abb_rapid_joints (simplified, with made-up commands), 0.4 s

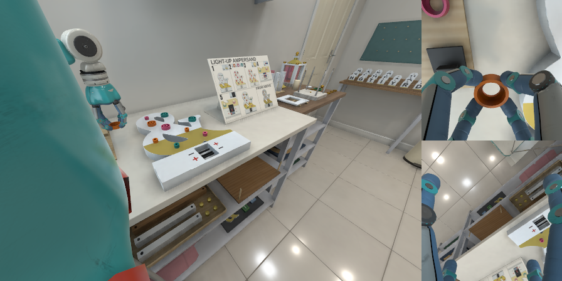R joints 99 16 -53 88 98 -109 5, 351 47 383, 0 0 -100, 0 100 0, 126, tips 0 -73 123, 72 0 123, 0 72 123, -72 0 123. L joints -40 50 39 119 -117 99 30, 141 592 101, -1 1 -100, 78 63 0, 31, tips 0 22 123, 22 0 123, 0 -23 123, -22 0 123. Torso joints 527. Base. Head 52 34. Camera 131 69 319, 51 65 -57, 78 -62 0
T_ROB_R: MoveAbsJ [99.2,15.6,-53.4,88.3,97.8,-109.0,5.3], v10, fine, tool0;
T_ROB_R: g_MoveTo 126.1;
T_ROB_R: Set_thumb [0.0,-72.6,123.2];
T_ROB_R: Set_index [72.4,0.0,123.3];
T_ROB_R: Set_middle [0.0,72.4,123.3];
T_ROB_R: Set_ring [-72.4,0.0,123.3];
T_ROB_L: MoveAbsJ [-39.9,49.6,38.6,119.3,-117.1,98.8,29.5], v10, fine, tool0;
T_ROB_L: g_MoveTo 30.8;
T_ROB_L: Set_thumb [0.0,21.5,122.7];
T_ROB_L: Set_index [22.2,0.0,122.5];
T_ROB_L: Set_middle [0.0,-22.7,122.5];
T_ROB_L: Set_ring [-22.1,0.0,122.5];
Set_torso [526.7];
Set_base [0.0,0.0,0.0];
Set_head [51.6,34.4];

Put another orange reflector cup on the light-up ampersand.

T_ROB_L: MoveAbsJ [-23.0,59.5,22.2,115.3,-116.1,98.8,43.7], v300, fine, tool0;
T_ROB_L: g_MoveTo 16.0;
T_ROB_L: Set_thumb [0.0,12.6,119.1];
T_ROB_L: Set_index [9.2,0.0,117.1];
T_ROB_L: Set_middle [0.0,-9.1,117.0];
T_ROB_L: Set_ring [-9.9,0.0,117.4];
Set_head [51.4,34.2];
